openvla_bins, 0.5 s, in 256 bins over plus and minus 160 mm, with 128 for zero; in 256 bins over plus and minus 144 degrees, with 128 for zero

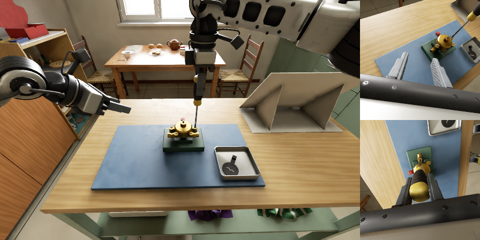R 58 -97 453, 0 76 65, 5 65 -76, 29. L -178 -43 440, 49 15 86, 75 43 -51, 48. Base. Head -6 40. Camera 477, 0 -76 -65

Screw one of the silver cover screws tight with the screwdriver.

128 126 127 128 91 96 44 128 128 128 128 128 128 112 128 128 128 128 128
